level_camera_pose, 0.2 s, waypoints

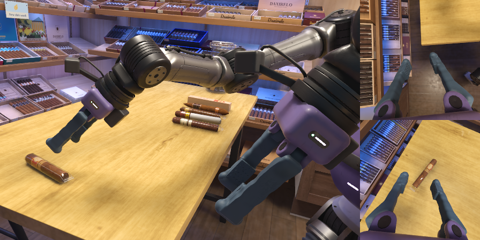R -195 218 485, -67 74 0, 13 12 98, 53. L 76 167 265, -52 85 10, 19 0 98, 44. Camera 307, 3 32 95, 100 -9 0
R451555371433574500513512598053 L519542316448585510519500598044

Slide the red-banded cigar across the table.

R451556372
